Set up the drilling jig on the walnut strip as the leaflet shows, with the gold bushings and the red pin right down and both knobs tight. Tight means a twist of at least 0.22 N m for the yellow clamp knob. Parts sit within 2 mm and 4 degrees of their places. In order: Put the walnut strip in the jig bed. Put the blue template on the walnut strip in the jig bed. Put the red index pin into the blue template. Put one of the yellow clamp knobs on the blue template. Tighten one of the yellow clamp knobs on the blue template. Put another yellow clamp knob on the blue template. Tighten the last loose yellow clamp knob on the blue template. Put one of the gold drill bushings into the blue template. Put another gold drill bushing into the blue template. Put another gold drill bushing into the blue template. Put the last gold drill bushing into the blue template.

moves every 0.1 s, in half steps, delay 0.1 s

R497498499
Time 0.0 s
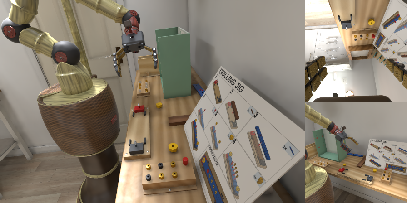C528 R480553414507561421600495505132e382463465

B495501500
B482503500
B466505500
B456507500
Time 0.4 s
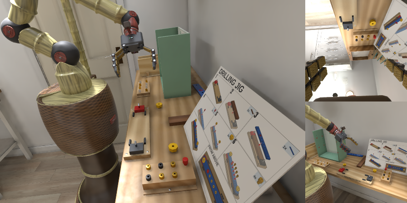C528 R474554416506561421600496505132e375463468

B455507500
B462506500
B477503500
hold
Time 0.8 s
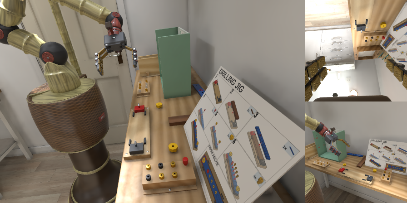C528 R458552423507561421600494505132e363463474

hold
hold
hold
hold
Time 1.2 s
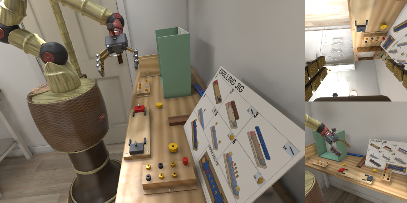C528 R460554422507561421600495505132e362463475

hold
hold
hold
hold
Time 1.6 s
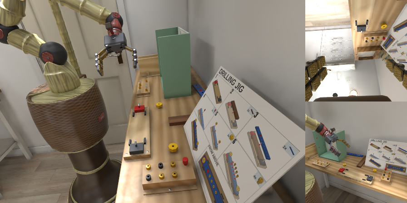C528 R459553423507561421600495505132e361463474

hold
R501500497504510485460
R507504496509520469460
R515508495516534452460
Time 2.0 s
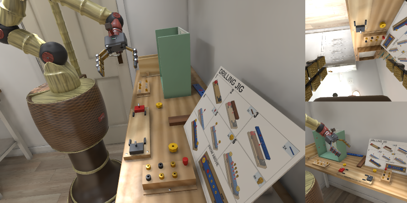C528 R460554423507562422599488500132e361463475

R521512494521544438500
R525512492523552433500
R523514493524554432460
R523512493525556434460
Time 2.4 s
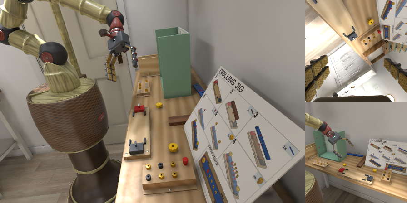C528 R465556421511570429579451464120e361466475

R524512495528558435460
R524514495529560437465
R525514492530560438500
R525514492531562442500
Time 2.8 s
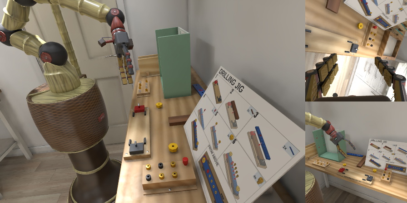C528 R471560420518578440519437424079e362471476

R523512493532564444500
R524512495533566446500
R524514495534566447500
R524514495536568451500
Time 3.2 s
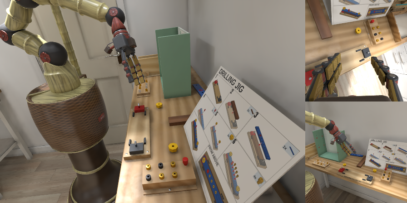C528 R476563419523583449466458416072e363472476

R523512493537570453500
R523512493539570456500
R524512495539570458500
R524512495540572460500
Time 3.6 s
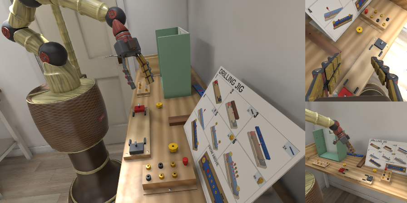C528 R482567418528588461420499440072e368472475

R524512495541572462500
R523512493543572465500
R523514493544572467500
R526514494543574470500
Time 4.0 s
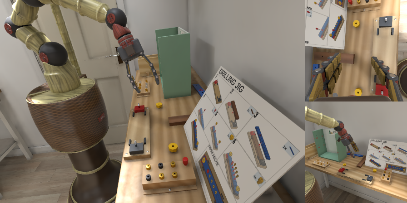C528 R488570417533590473406533494072e373472473

R525514496545574473500
R525518496547574474500
R526526498548574476500
R528538502550574480500
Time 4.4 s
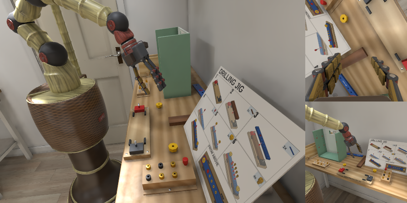C528 R494574416539591484427541555072e378472470

R530550507551572481500
R532564511551572486500
R531574514550570489500
R529574513540556491500
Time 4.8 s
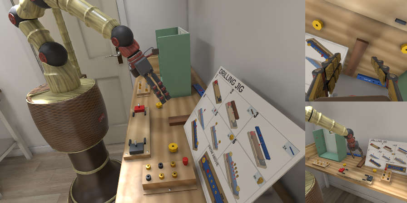C528 R501586417543590497472517594072e387475464

R521570510528538493500
R513558507513520496500
R506546504505506497500
R504522503501500497500
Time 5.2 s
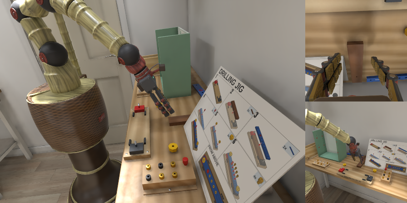C528 R506602419546589502497500600072e397481459

hold
R496496502
hold
R499500498
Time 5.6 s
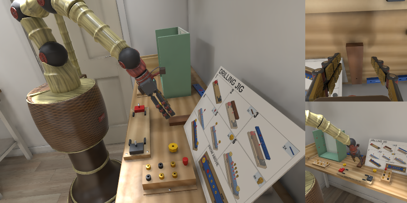C528 R506603419547588502496500600072e398481458

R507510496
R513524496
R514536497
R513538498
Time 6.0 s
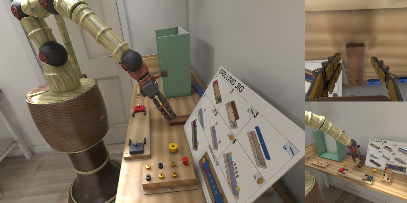C528 R508607418547588502496500600072e400483457

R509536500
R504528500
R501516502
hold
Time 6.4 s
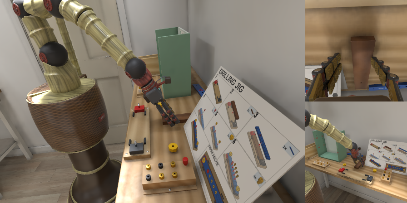C528 R510613418547588502496499600073e405486455

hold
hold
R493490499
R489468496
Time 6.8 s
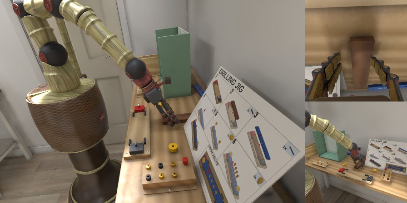C528 R510613419547588503496499600072e405487455

R486438498
R480420501498500496500
R479430502499500485500
R480458501501500475500
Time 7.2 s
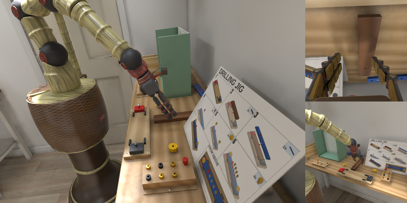C528 R507601418549587502496500600072e400480457

R493496499501500479500
R505522497
R506526499
R502508499
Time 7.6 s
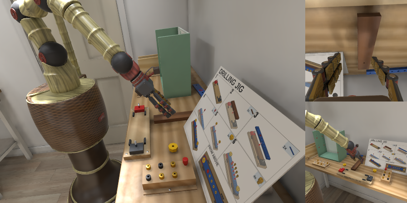C528 R507602418558581502496500600072e395480458

hold
hold
hold
hold
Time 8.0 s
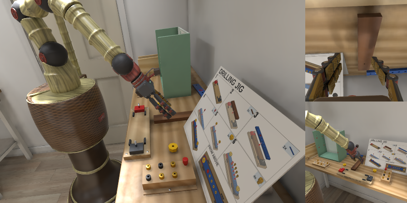C528 R506602418559581502496500600072e396480458

hold
R497496499
hold
hold
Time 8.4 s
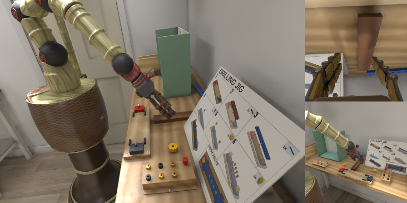C528 R507602418558581502496500600072e396480458

R498496501
hold
R503492505
R508482516
R519476529
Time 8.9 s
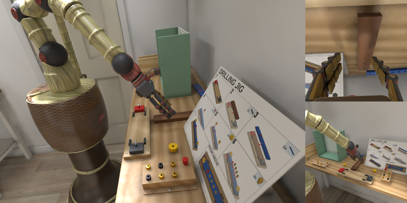C528 R507602419558581502496500600072e396480458

R531480540499502498500
R531498536
R521518521
R510524506
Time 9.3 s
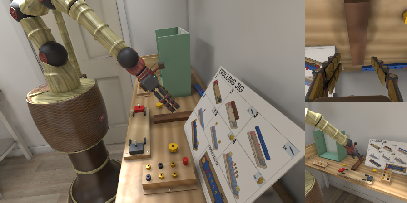C528 R513599426559581501497501600072e399478460

R502512499
hold
hold
hold
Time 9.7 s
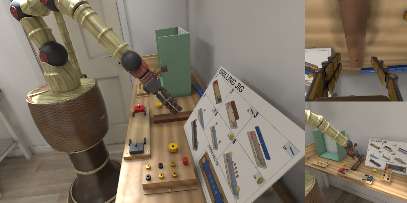C528 R514602426559581501497500600072e400480460

hold
R503514501
R507528501
R507540501
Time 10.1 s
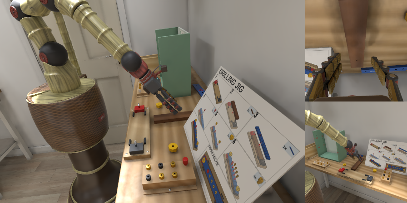C528 R515603426559581501497500600072e400480459

R509538500
R506536499500500500500
R504530500
R503516501
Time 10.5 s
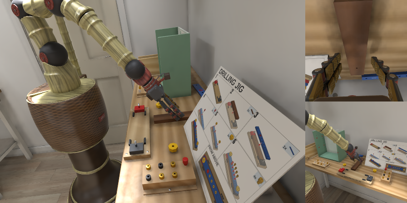C528 R517612426559581502497500600072e405486458

R498504501
hold
hold
hold
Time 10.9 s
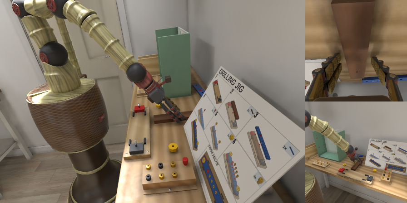C528 R517615427559581502497500600072e406487457

hold
R498496501500500500468
hold
R497496499
hold
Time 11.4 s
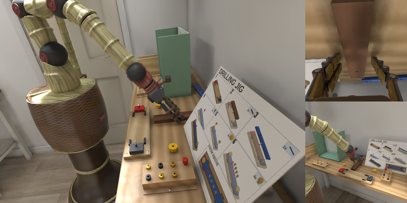C528 R517615427559581501497500600072e407487457

hold
hold
hold
hold
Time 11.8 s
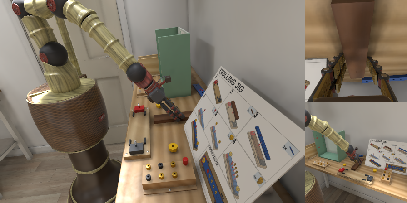C528 R517615427559581501497500600050e407487457

hold
hold
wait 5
R496496500
hold
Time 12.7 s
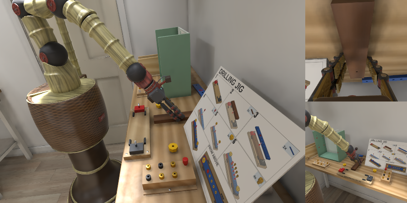C528 R517615427559581501497500600049e407487457

hold
hold
R498478501
R496460497502496499500
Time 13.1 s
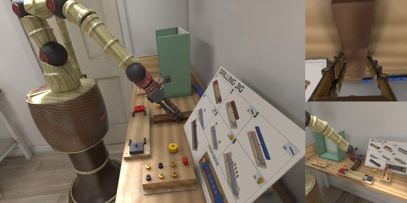C528 R517614427559581501497500600049e406486457

R489444492502484499500
R479442484500470500500
R469448473500454500500
R461460466500440500500
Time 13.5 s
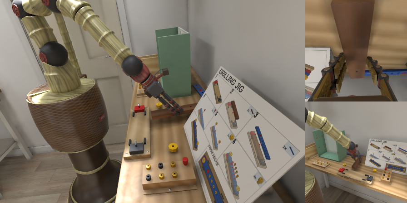C528 R513603424557581513477500597049e403481455

R456470461502434499500
R454470462502432499500
R453472463500432500500
R453470463500432500500
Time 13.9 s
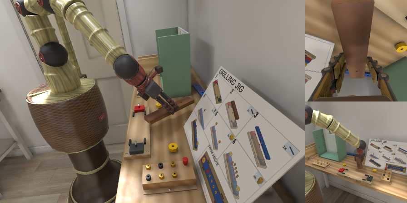C528 R506598417547581536439500579049e405482447

R453470463500432500500
R452470461500432500500
R453470463500432500500
R454474465500434500500
